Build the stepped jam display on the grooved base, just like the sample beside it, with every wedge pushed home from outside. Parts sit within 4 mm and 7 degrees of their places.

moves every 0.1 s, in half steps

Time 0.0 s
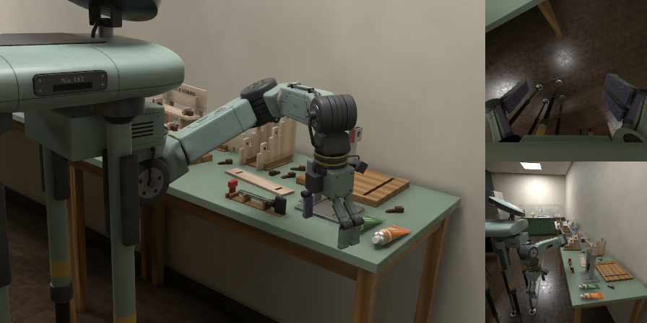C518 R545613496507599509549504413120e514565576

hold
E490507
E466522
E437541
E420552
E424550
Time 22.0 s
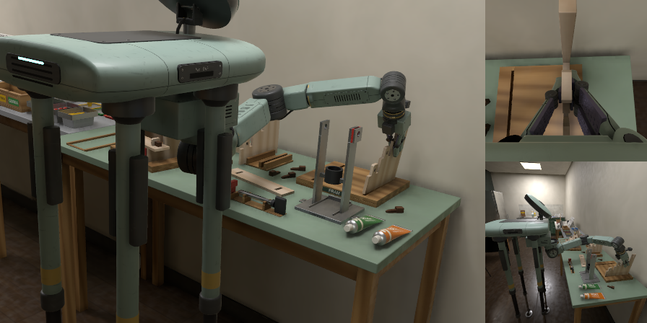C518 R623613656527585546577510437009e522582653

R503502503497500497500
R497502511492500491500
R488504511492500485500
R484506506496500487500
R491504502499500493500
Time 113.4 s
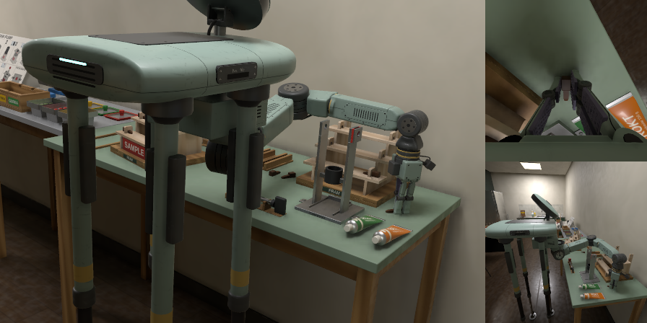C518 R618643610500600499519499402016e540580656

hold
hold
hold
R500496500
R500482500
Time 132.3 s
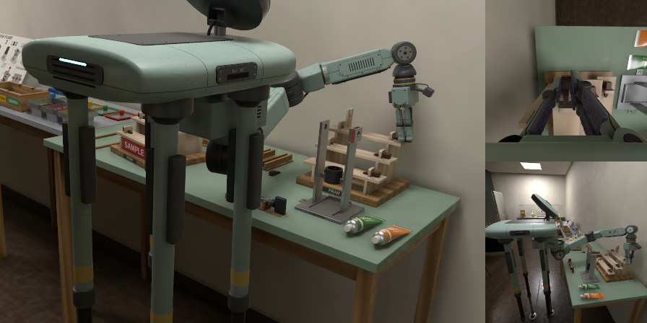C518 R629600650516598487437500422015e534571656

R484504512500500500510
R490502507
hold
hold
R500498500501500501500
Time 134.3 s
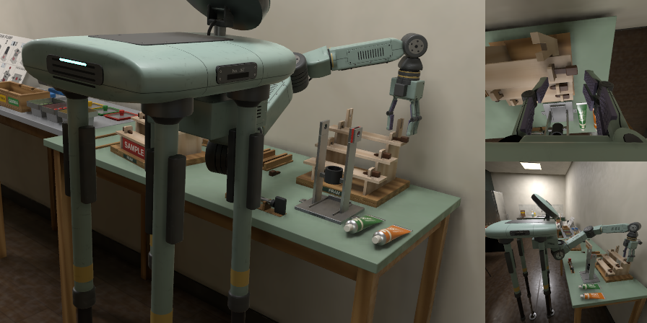C518 R623594650500600499575500434062e536557648

R500500500
hold
hold
R503510506501500499500
R505518512
R504524516
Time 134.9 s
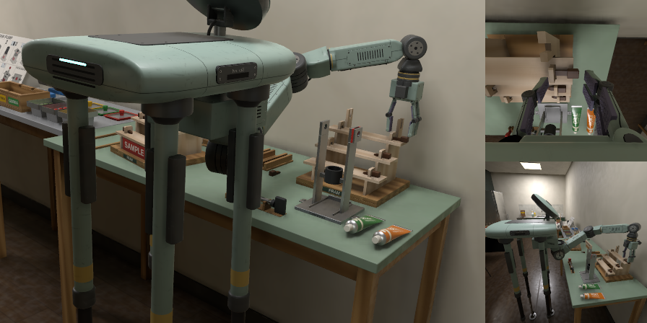C518 R624595651501600500578500438062e536558648

R505522514500500500487
R501512510
R498504504501500499479
R494500505
R493500507500500500470
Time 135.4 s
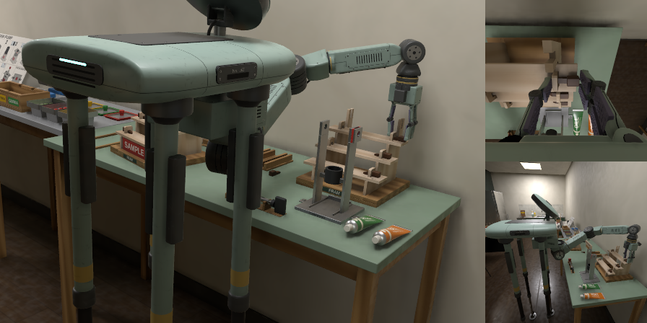C518 R624599654501600500578499438043e535559650

R491500508
R491500508
hold
hold
hold
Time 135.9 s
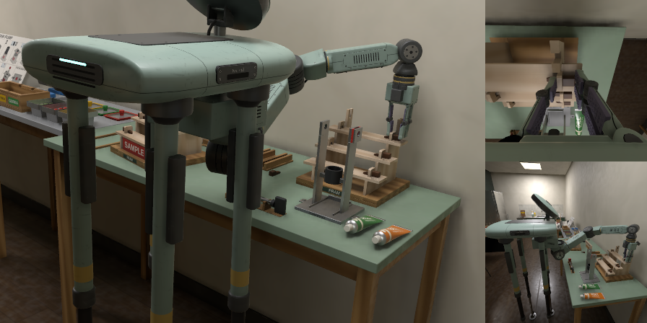C518 R622599655501600500578500437031e534559650

R500500500500500500510
R500500500500500500508
hold
hold
R500496500
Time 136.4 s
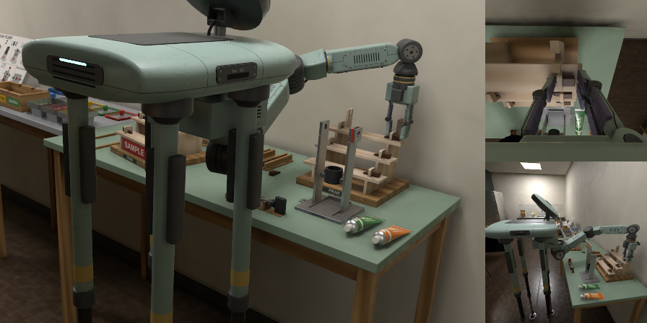C518 R622599655501600500578500437039e534559650

R500480500
R500460497
R498450491
R494452487
R495470491
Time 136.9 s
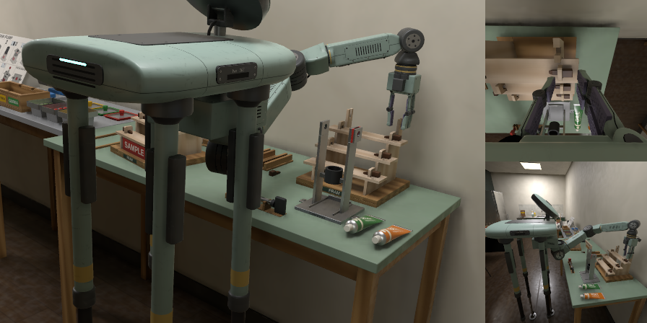C518 R622590654501600500578500437039e535555647

hold
hold
hold
hold
R474500507508500490500e453506529
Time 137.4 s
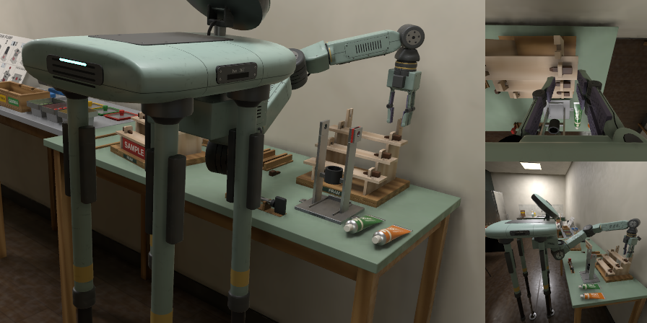C518 R621588653501600500578500437039e535555647

R444502516515502481497e404516555
R415506523517502477500e374528564
R403512527518500478500e366538558
R400520527516500482500e366532541
R400522527515500487500e370526524
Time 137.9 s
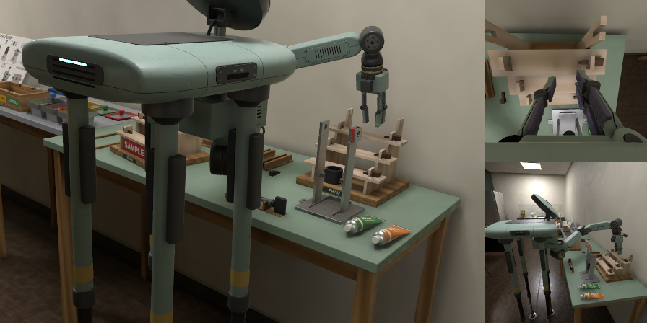C518 R601591659519597516577495436036e504561661

R397526526513500491500
R397528526513500494500
R401530525511500498500
R401532525510500502497
R398534525508500503500
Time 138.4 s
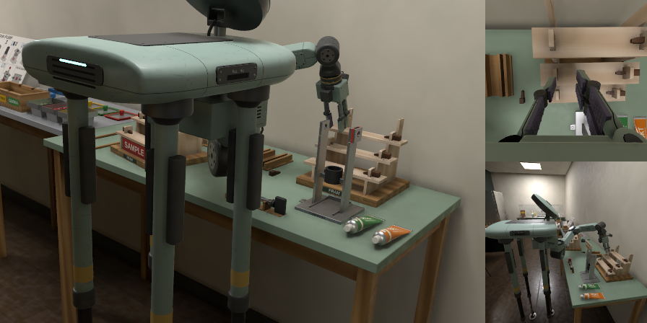C518 R574598665525593527577498436035e473568661

R398536525507500505497
R401540522504500507500e413542479
R403544521502500509500
R407548520498500510500
R407554520494500508500
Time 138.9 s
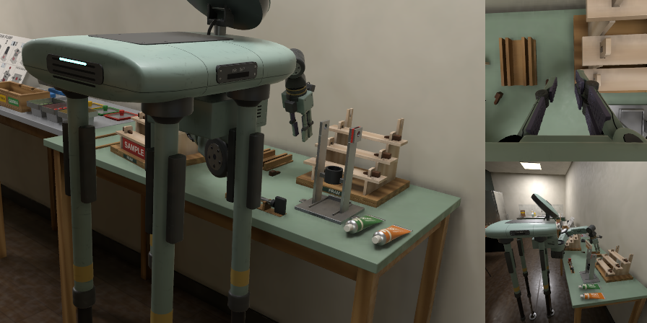C518 R548609671520593531576505436032e449580654

R413560517490502507500
R421568515487502506500
R443572512487502504500
R463572507489502502500
R484544501
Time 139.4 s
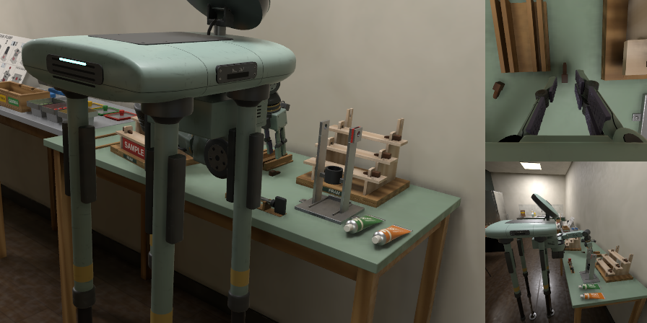C518 R530627675518596521575500434032e435595646

R497514500
R500500500500500500500
hold
hold
hold
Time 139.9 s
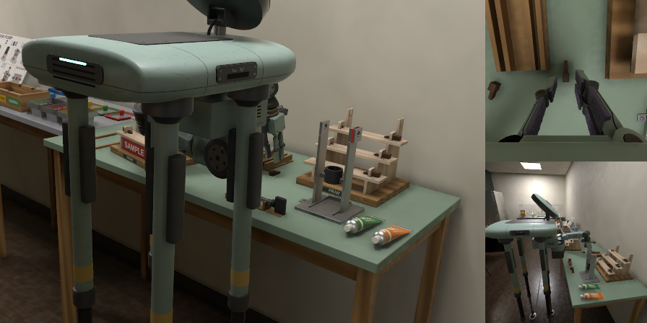C518 R530629675517596520575500434032e434596646

R501522501
R503544503500498500500
R501546501
R499538501
R500532500e496524498
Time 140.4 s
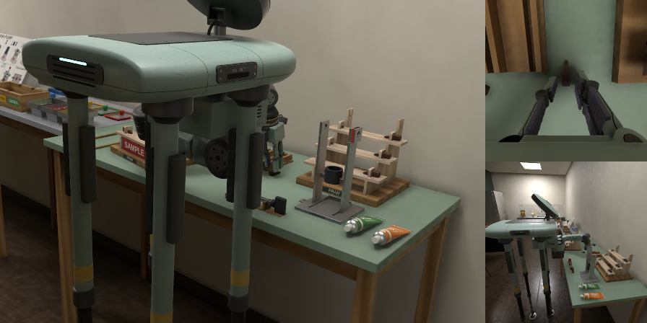C518 R530637675517596520575500434032e433600645

R500530500
R500518500
hold
hold
R500500500500500500468
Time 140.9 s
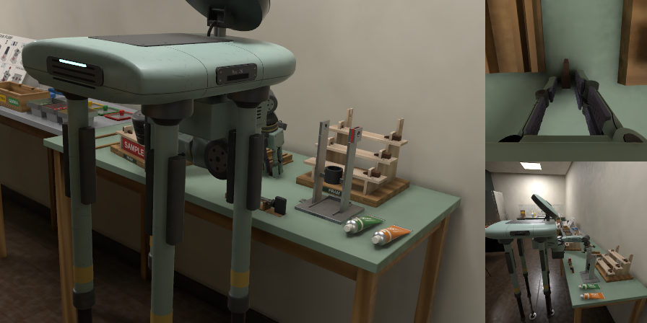C518 R530641675517596520575500434032e433603645

hold
hold
hold
hold
hold
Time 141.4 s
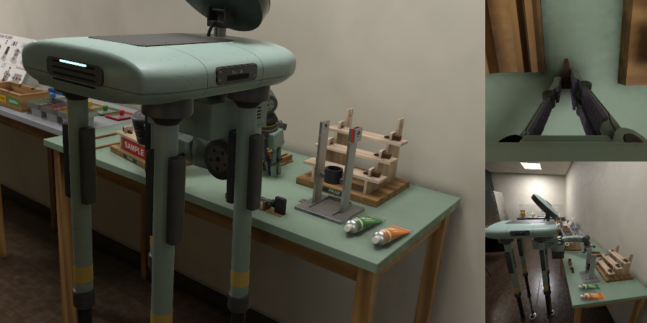C518 R530641675517597520575500434016e433603645

hold
hold
R500496500
R500482500
R500466500
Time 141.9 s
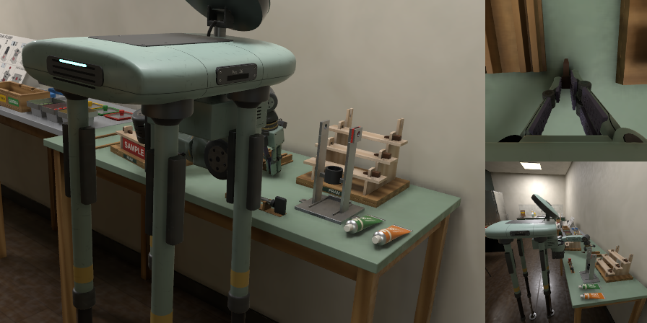C518 R530639675517596520575500434015e433602645

R500460500
R501462501
R501476501
hold
hold
hold
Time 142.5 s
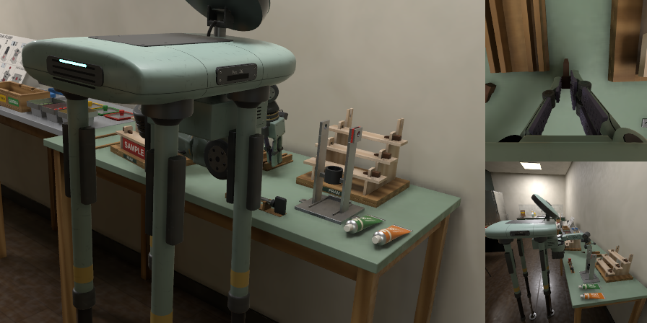C518 R530632675517597520575500434015e434598646

R504494499501512501500
R511486498506524503500
R519482497508532506500
R523484495508534506500
R524486494510536505500
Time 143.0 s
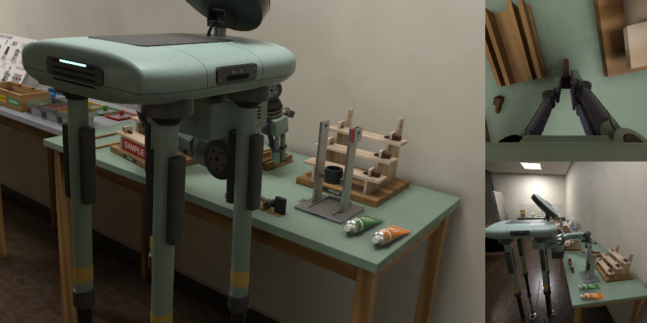C518 R533629675518596521560506420015e437596648

R524486494508536503500
R524486494507536505500
R526486496507536505500
R526488496507536505500
R523488495505536506500
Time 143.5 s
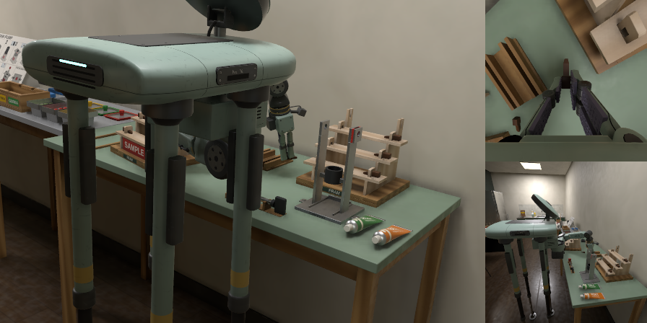C518 R540626673521595521530514406015e441594651

R523488495503536506500
R521488497503536506500
R523488495501538504500
R521488497501538504500
R521488497498536504500
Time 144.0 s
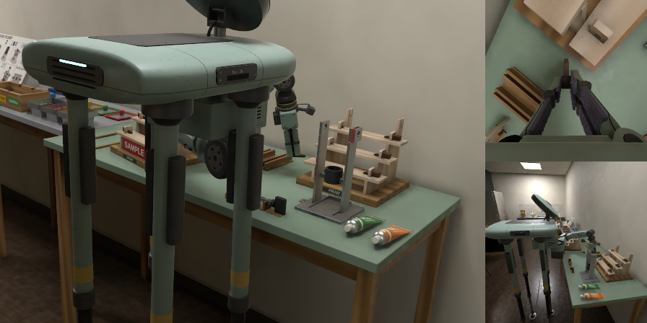C518 R545623672522596516500517401015e447593655

R519490497496536504500
R517492495494536503500
R517492495493536504500
R517492495491534502500
R514494495489534502500e522498512
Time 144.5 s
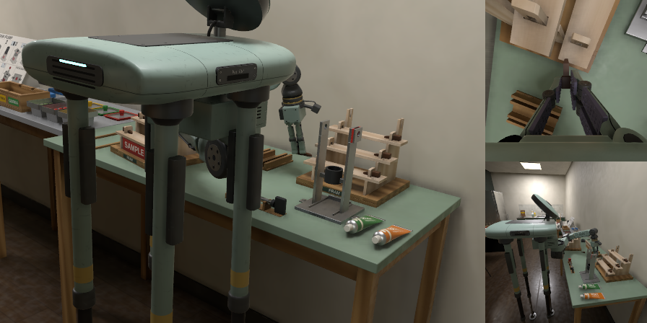C518 R551620671522597503464511407015e454594659

R514498495487534501500e519490509
R512500495486532499500e518492508
R512504495486530499500
R509508495487526498500
hold
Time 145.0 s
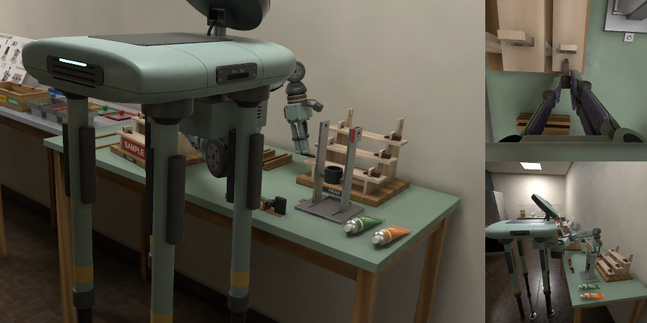C518 R554621670521597484439500421015e459595662

R503504497499504499500
hold
R500500500500500500500
hold
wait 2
R507504496
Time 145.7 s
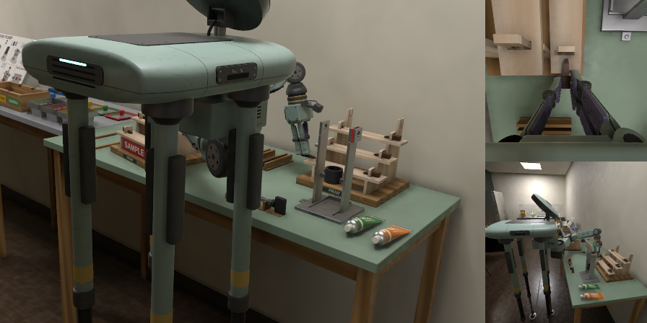C518 R554621669521596483438500422015e459595662

R512508492
R515508489
R515504489500500500510
R509502492
hold
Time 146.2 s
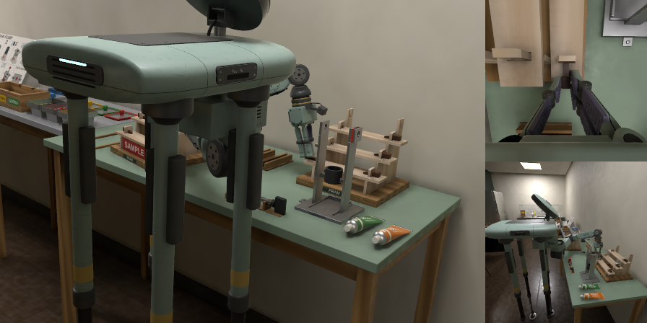C518 R557622667521596483438500422019e461595663

hold
R500496500
R502482496504500504500
R503468492509500510500e511438498
R503472486513500518500e519412494
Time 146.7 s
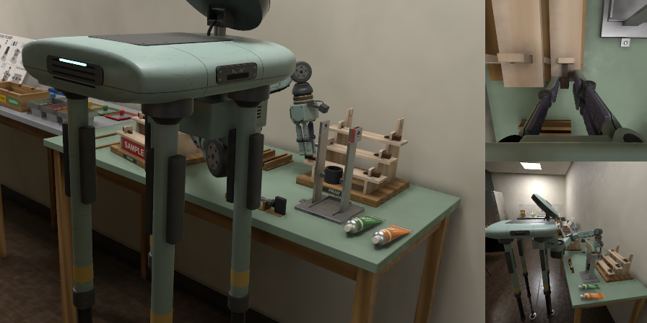C518 R558619666518597486438500422026e462590663

R502486482517500522500e527418494
R504496480519502524500
R505496485516508521509
R502496490511544512500e527480503
R502498496504584504518e510488499
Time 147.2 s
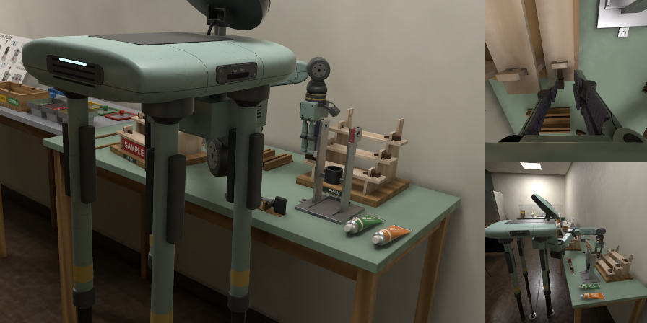C518 R558617662500600500428500430030e470575663

R500502500500604500500e500500500
R499500501500608500516e497494497
R500500500500608500500
R500500500500606500515e500500500
R500502500500608500500e500500500
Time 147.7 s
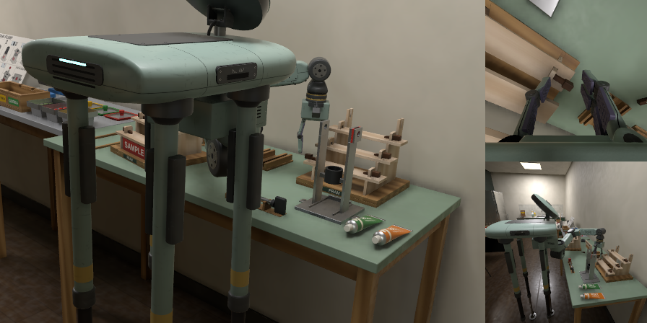C518 R558617662500600500402500520057e470576663

R500500500500600500500e497484494
R500500500500564500500
R500498500500524500500e499490496
R500500500
hold
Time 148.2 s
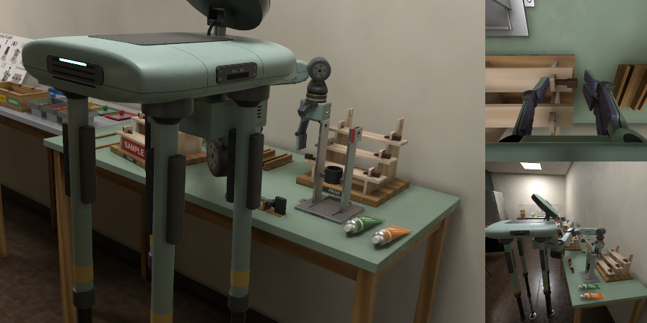C518 R558617662500600501422499563062e470573662

R500500500
hold
hold
R506508503
R511518506
R514522509
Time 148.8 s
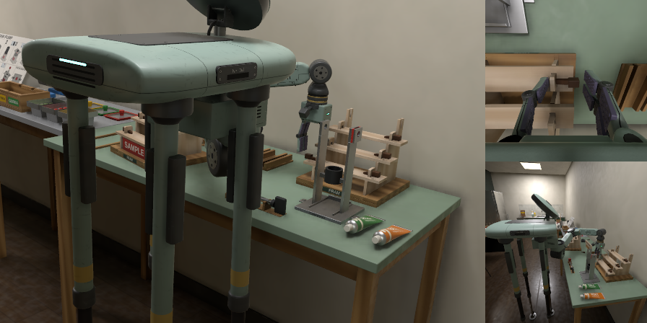C518 R560619663500600500422500563062e471574662

R511520509500500500488
R510512505
R507504499500500500478
R507500496
R507500493500500500465
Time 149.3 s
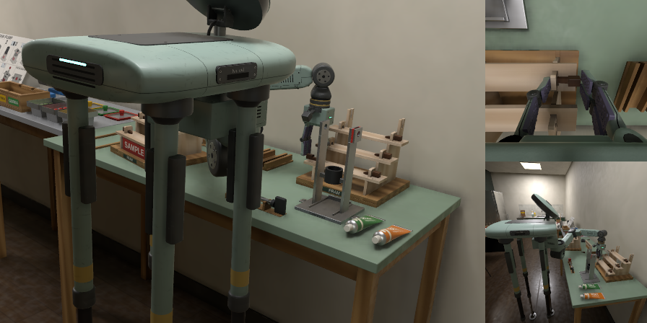C518 R562621663499600500422499563048e473575663

R509500492
R509502492
R506502495
hold
hold
